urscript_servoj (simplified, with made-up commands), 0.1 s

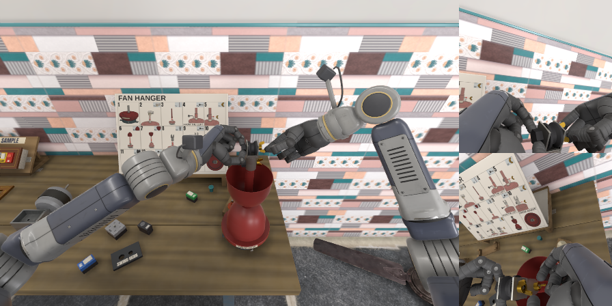R joints 35 71 -39 85 85 -94 77, 527 -84 1085, -27 87 -42, 83 -2 -55, 9, tips 17 32 107, 17 70 109, 6 43 74, -10 40 66, -21 39 60. L joints 39 70 -72 109 41 -38 84, 537 -37 1085, 21 -84 -50, -92 0 -39, 5, tips 20 -32 106, 18 -60 108, 6 -45 62, -10 -43 56, -22 -42 51. Torso joints 502. Base. Head 0 36. Camera 122 1 1379, 81 0 -59, 0 -100 0
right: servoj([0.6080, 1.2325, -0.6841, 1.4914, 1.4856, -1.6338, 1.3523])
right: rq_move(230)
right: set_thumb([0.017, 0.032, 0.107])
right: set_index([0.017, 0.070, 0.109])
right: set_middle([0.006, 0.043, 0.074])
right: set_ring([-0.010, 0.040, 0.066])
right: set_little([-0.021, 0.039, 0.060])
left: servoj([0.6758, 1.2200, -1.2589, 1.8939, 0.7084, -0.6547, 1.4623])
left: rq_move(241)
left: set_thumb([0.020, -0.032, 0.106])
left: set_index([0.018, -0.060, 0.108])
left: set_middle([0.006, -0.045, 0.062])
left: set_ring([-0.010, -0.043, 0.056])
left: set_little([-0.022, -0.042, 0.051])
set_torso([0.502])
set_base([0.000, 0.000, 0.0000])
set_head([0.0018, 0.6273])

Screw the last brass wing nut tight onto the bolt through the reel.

right: servoj([0.7106, 1.0397, -0.6888, 1.7429, 1.3135, -1.3604, 1.0503])
right: rq_move(237)
right: set_index([0.018, 0.063, 0.108])
right: set_little([-0.021, 0.039, 0.059])
left: servoj([0.6298, 1.4132, -1.1997, 1.7650, 1.1958, -0.8783, 1.4953])
left: rq_move(255)
left: set_thumb([0.021, -0.047, 0.099])
left: set_index([0.021, -0.045, 0.099])
set_base([0.000, 0.000, -0.0001])
